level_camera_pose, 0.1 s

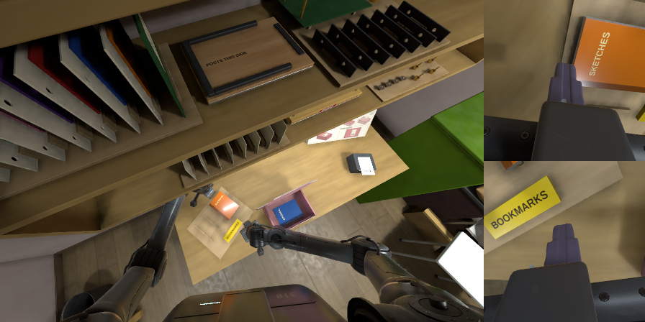R 27 912 -17, -17 97 15, 83 6 56, 0. L -181 917 159, 7 100 -5, 80 -9 -60, 0. Base. Head -5 69. Camera 1007, 0 93 36, 100 0 0
R507728246483597515583506556000 L455729290507600495580491440000 B500500500 E500500

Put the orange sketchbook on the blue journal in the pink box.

R499731255476595519570503572000 L454732290507600495580491441000
